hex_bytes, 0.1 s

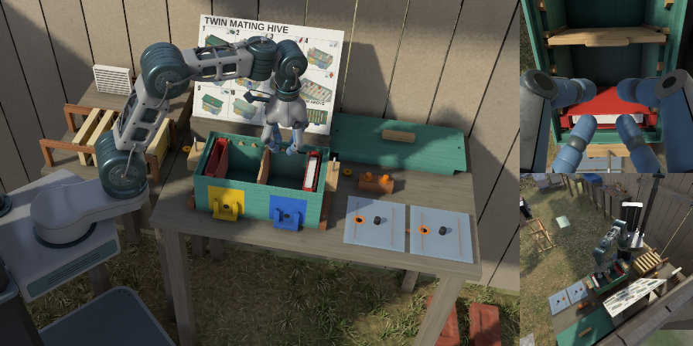R 84 1010 1128, 0 100 0, 84 0 54, 35, tips 0 -27 157, 27 0 157, 0 27 158, -27 0 157. Base. Camera 1223, 1 70 71, 100 -2 0

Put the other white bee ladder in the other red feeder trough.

8667E08017FE7FF7B8C708007F28028108007FC8008168017EA800801800800800
